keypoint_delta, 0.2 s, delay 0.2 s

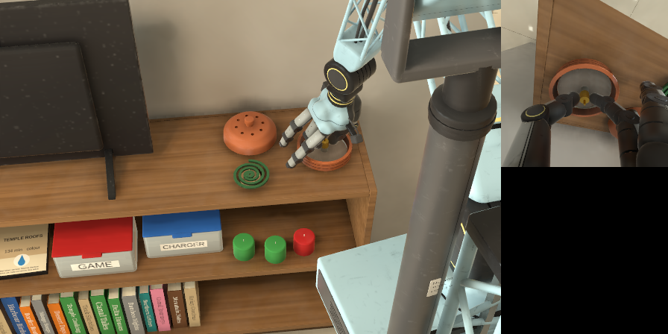R 148 1312 1294, -12 97 21, -92 -3 -40, 15, tips 0 -20 176, 30 104 173, 0 18 178, -30 94 176. Base. Camera 1358, -2 73 68, 100 2 0

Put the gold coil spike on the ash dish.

R500495500505500502495499498t500496500i500504498m500504500r500507497
